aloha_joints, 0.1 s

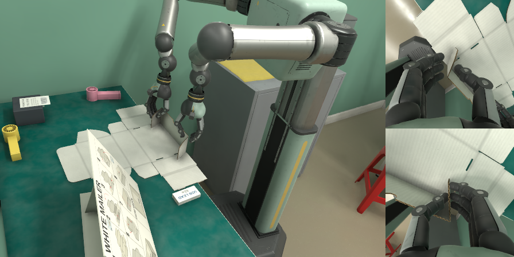R joints 89 49 -127 117 -43 -23 -165, 445 -214 867, 19 14 -97, 68 -73 3, 0, tips 0 -9 144, 23 7 146, 0 7 146, -23 6 146. L joints 92 0 -119 111 -72 -13 -10, 383 15 913, 14 13 -98, 86 -50 6, 20, tips 0 18 144, 23 -20 147, 0 -20 146, -23 -18 146. Torso joints 839. Base. Camera 771 906 1622, -34 -75 -57, -93 34 12
[1.613, 0.008, -2.073, 1.942, -1.254, -0.228, -0.173, 0.16, 0.000, 0.018, 0.144, 0.023, -0.020, 0.147, 0.000, -0.020, 0.146, -0.023, -0.018, 0.146, 1.548, 0.857, -2.214, 2.033, -0.743, -0.393, -2.883, 0.00, 0.000, -0.009, 0.144, 0.023, 0.007, 0.146, 0.000, 0.007, 0.146, -0.023, 0.006, 0.146, 0.839, 0.000, 0.000, 0.000]

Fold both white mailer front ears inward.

[1.571, 0.101, -2.018, 1.967, -1.248, -0.208, 0.088, 0.35, 0.000, 0.032, 0.144, 0.023, -0.032, 0.147, 0.000, -0.033, 0.146, -0.023, -0.031, 0.146, 1.548, 0.856, -2.214, 2.033, -0.743, -0.392, -2.884, 0.00, 0.000, 0.002, 0.138, 0.023, 0.001, 0.143, 0.000, 0.000, 0.143, -0.023, -0.001, 0.143, 0.839, 0.000, 0.000, 0.000]
